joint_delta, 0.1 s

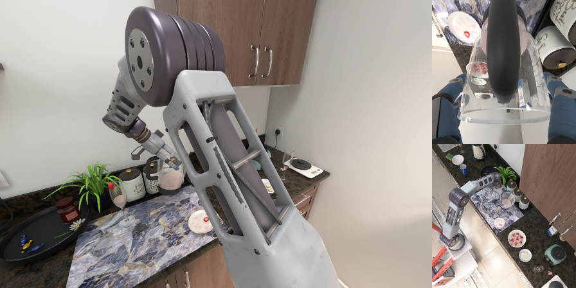R joints -15 31 86 -39 72 20, 831 5 289, 9 -59 -80, 99 17 -1, 115, tips 19 -64 149, 18 67 148, -18 72 145, -18 -68 146. Torso joints 514. Base. Camera 232 142 611, 78 -48 -40, -52 -85 0

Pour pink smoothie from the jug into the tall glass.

R462473508541518501485t500543499i500432494m500453505r500552502 B500500500
